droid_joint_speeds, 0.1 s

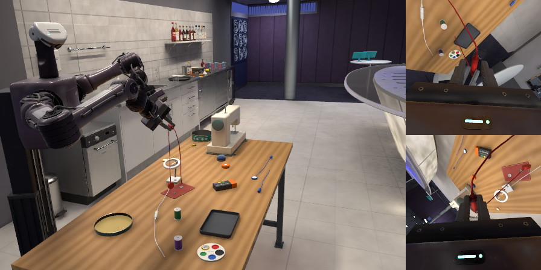R joints 87 63 -73 123 -54 -6 36, 529 -95 1185, 54 55 -64, -68 -16 -72, 13. L joints 113 23 -90 108 -71 -5 97, 511 -50 1199, 48 -32 -82, 87 25 41, 30. Torso joints 802. Base. Camera 540 -1390 1531, 9 95 -29, 99 -10 -3

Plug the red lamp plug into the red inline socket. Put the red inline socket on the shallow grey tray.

[0.00, -0.21, -0.02, -0.14, -0.13, -0.49, 0.57, 1.00, 0.13, 0.07, 0.13, 0.10, -0.14, 0.16, 0.08, 0.73, -0.001, 0.000, 0.000, 0.00]
